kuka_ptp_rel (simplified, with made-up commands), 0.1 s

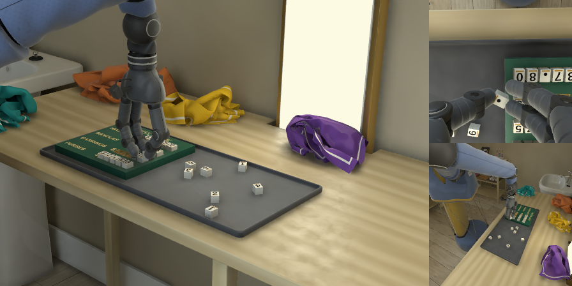R joints -37 123 30 131 -65 12 91, 552 -409 68, 0 -1 -100, 48 88 -1, 12, tips 0 -18 176, 15 16 177, -15 18 179. Torso joints 577. Base. Camera -769 -947 629, 90 26 -36, 29 -96 2

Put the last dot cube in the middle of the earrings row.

PTP_REL {A1 -1.39, A2 0.93, A3 1.36, A4 -0.57, A5 0.45, A6 0.07, A7 10.35}
GRIP(0.0)
